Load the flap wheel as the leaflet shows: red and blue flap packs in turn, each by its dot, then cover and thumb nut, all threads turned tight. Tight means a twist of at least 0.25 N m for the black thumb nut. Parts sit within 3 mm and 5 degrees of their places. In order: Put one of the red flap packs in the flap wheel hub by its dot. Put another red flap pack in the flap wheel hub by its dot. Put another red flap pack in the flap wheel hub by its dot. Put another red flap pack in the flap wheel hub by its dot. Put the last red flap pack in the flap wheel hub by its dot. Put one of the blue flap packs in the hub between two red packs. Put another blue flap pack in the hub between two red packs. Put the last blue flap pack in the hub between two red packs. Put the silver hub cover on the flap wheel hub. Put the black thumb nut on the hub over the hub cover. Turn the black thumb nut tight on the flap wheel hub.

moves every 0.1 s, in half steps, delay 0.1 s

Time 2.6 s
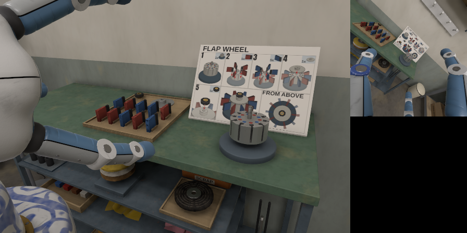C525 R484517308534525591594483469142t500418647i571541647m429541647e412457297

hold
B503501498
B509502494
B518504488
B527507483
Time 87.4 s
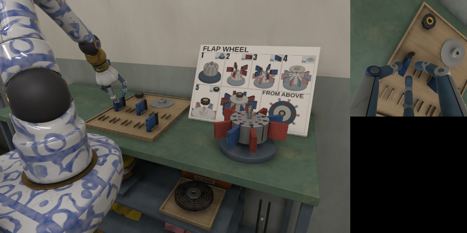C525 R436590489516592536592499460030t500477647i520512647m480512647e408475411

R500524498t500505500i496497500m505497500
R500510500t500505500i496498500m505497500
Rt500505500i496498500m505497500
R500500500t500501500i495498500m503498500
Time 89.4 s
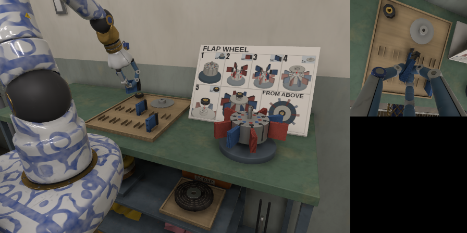C525 R461567471522594525570503428006t500484646i507506644m495506644e414464395

R614498418494554499500
R612500418496554500500
R614500416498554498500
R614500418498554496500
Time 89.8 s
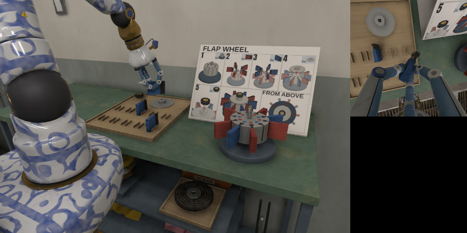C525 R485566454529595513538502407006t500484646i507506644m495507644e418464398

R614500418499554494500
R614500418499554492500
R614500418501552490500
R612500418501552488500
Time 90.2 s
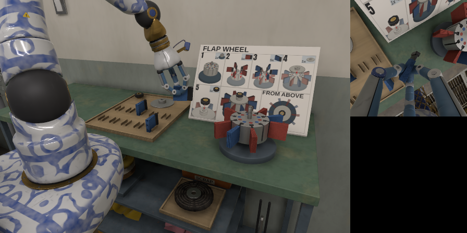C525 R509566437535594501501501400006t500484646i507506644m495507644e424468407

R605500423501548488500
R594500432503544488500
R572502448503534490500
R546504465501520492500
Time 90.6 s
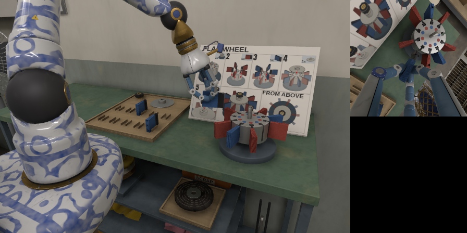C525 R530566422540591491468504405006t500484646i507506644m495507644e434473415

R520504484501510494500m510490492
R507502495
hold
hold
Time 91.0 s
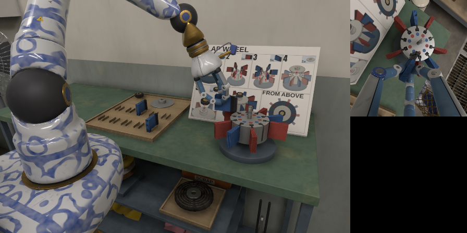C525 R534567419542590489462506408006t500484646i507506644m495506644e436474417

hold
R500506502
R502512502
R502514502502500502500
R500510502
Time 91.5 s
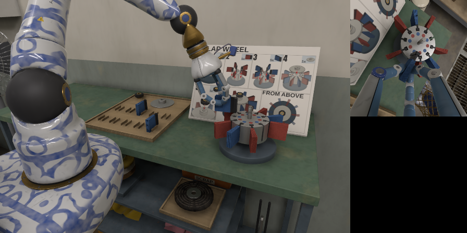C525 R535569419542590489462506408006t500484646i507506644m495506644e437475418

R500508502
R500506500
R500504498
R498504496
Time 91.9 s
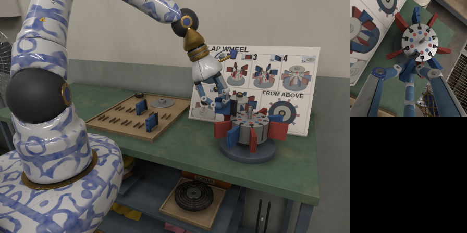C525 R535571419541591489462506408006t500484646i507506644m495506644e438475418

R496502496
R496502498
R498504500
R502506502m509489492
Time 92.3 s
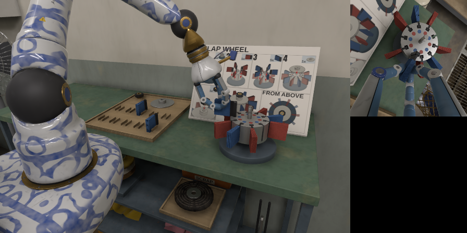C525 R534571419541591489462506408006t500484646i507506644m495506644e437475418

R504506502
R504506502
hold
R500502500
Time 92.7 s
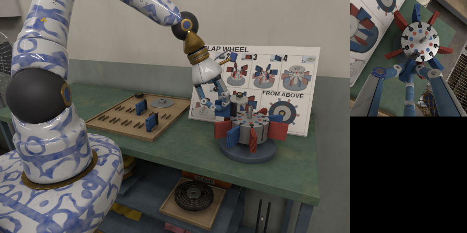C525 R535573419541591489462506408006t500484646i507506644m494506644e438476418

hold
hold
hold
R500504498502496500500
R500510498502494500500
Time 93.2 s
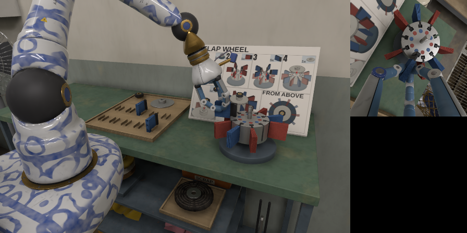C525 R535573419541591490463506407006t500484646i507506644m494506644e439475418

R500520498502494500500m510491493
R500530500
R500536500
R500534500t500510496i492493495m508493495
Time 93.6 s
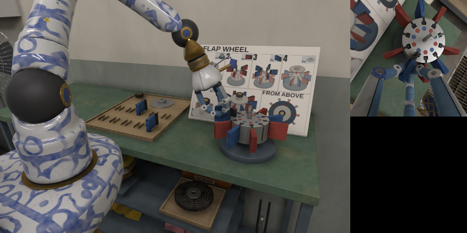C525 R535579419541591492465507406006t500484646i507507644m495507644e442476418

R500526500t500504498i497498498m503497498
R500516500t500499500i501500500m499500500
R500508500t500499500i501501500m499501500
Rt500499500i502501500m498501500
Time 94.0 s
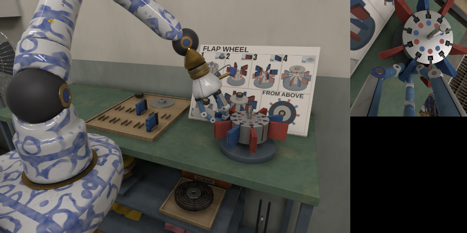C525 R535583418541591492465507406010t500482647i508508645m493507645e444477419

Rt500498500i502501500m498501500
R500498500t500497499i503501500m497501500
hold
Rt500500499i504501501m495502501
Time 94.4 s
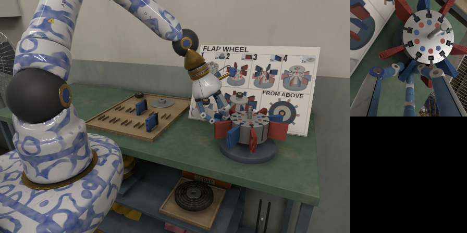C525 R535583418541591492465507406015t500479646i510509645m491509645e444477419

Rt500501500i505501501m494501501
Ri505501501
R500498500i504501501m496500501
R500488500i502500501
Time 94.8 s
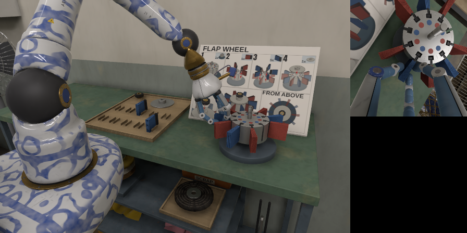C525 R535583418541591492465507406021t500480646i515510646m485509646e444477419

R500472500
R496448500500498502500
R492430503500496502500t500497500i503502500m496502500
R476428517498486504500t500495500i505503500m495503500
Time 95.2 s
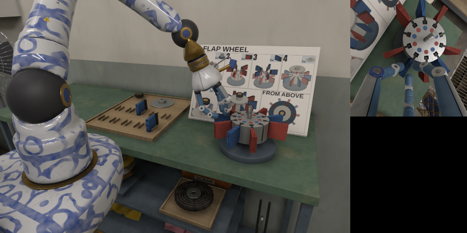C525 R534573419540591493467507406023t500480646i517510646m483510646e439473415

R456440535493474507500
R431462557491458511500
R414484571491446513500i501500500
R403496580492440513500
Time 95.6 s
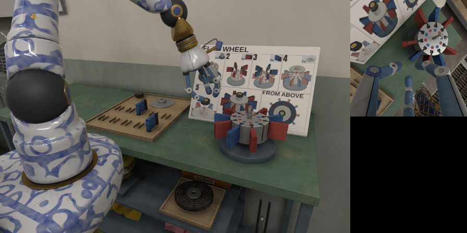C525 R520564430536593499494501400033t500476646i521512646m479512646e430468407

R400498582492438513500
R398500583495436511500
R396502583497436510500
R396510583497434508500
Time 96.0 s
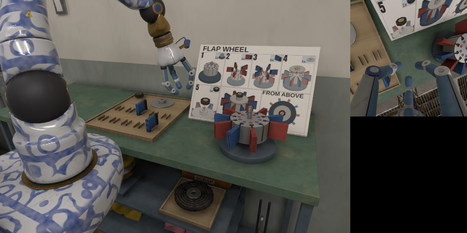C525 R499564447527596508538497408033t500475646i521512646m479512646e425464399

R398522583499434506500
R396542585502434504500
R396558585504436504500
R405566580504440502500
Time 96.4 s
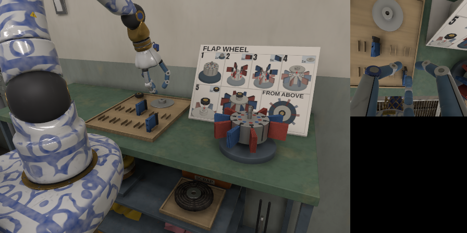C525 R477573464518597518576498435033t500475646i521512646m479512646e424464400

R416564569506446501500
R436548549506460501500
R460530530504474500500
R480514514
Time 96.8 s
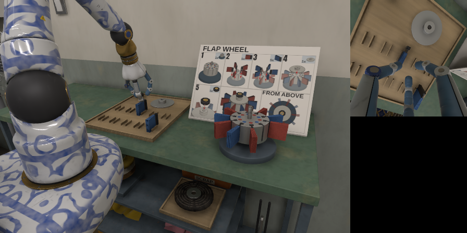C525 R463583475512596524591499459033t500475646i521512646m479512646e425468407

R493504505502496500500
hold
R500500500
hold
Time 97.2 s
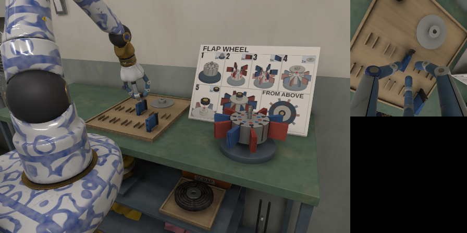C525 R462584476511596525592500461033t500475646i521512646m479512646e425468407

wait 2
R500506500
R500514502498502502500t500502500i498499500m502499500
R500528502t500504500i496498500m504498500
R500538502t500504500i496498500
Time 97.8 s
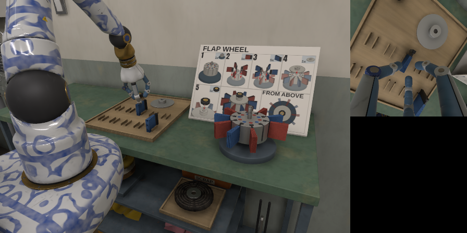C525 R462586476511596524592500460031t500477646i520512646m480512646e425470410

R500538502t500504500i496498500m504498500
R500532500t500504500i496498500m504498500
R500520500t500504500i496498500m504498500
Rt500504500i496498500m504497500
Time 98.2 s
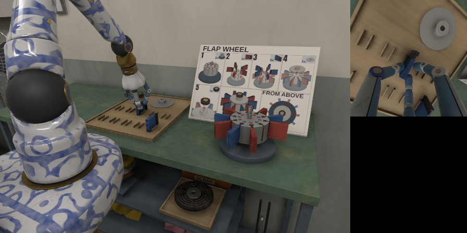C525 R462594476510597524592500460020t500482646i516509647m484509646e427472414

R500502500t500502500i496497500m504497500
Rt500499500i496497500m504497500
Ri501500500m505497500
Rm505497500
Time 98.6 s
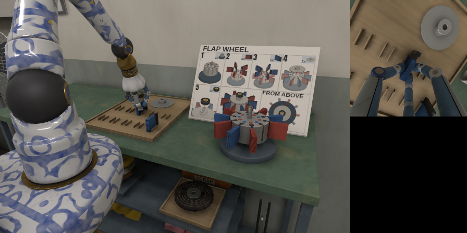C525 R462594476510597524592500460015t500482647i512507647m488508647e427472414

Rm505496500
Ri501500500m506496499
Rt500502499i498499499m503497498
R500498500t500507497i492495496m508494494
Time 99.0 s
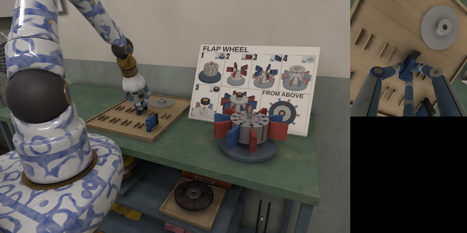C525 R462594476510597524592500460014t500481647i514508647m492506648e427472414

R500492500t500512495i486492493m512491491
R502482498t500514493i485491491m515489489
R511458489500498500500i490493494m512489491
R527432477498494500500t500514493
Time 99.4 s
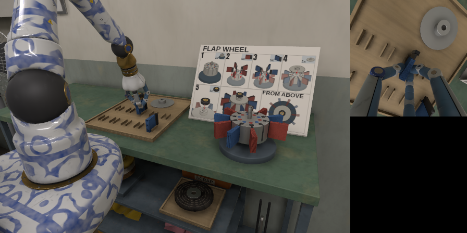C525 R462592476510597524592500460006t500483646i508505644m496505646e427470411

R553408456498486502500
R578396436498480502500m511488491
R597394420498476502500
R606398413496472502500
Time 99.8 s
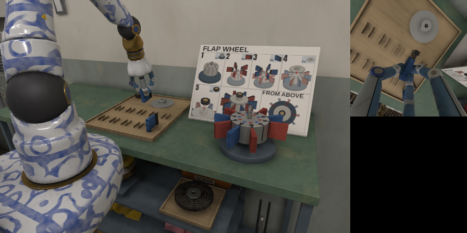C525 R475572466507597525596501471006t500483646i508505644m496505646e435461393

R608420411496472502500
R608444411496472502500i491493494m510487491
R608470411498472502500
R610488412498472502500
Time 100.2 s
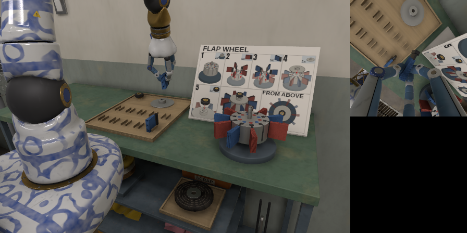C525 R497557448500597524600502491006t500483646i508505644m495505646e443458384

R610498412498472502500
R608500413498472502500i492493494m509486491
R608500411500472502500
R606500413500472500500
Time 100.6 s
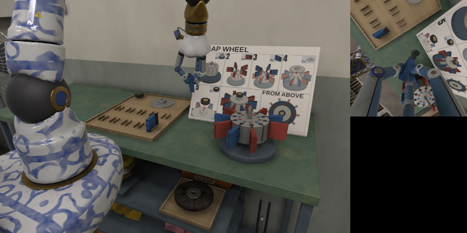C525 R520556430493597524599505512006t500483646i507505644m495505645e456462390

R606500413500472500500
R606500413502472500500
R608500411502472502500
R606500415502472502500i493493495m508486492
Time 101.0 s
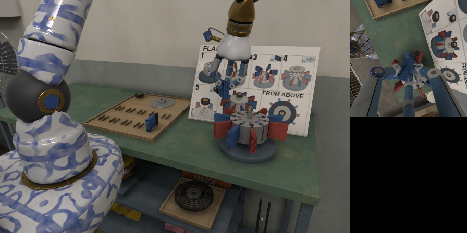C525 R543556412486596523595506532006t500482646i507505644m495505645e476472392

R599506420502474500500
R591516428504478500500e594570472
R568534445504484500500
R542548468502490498500
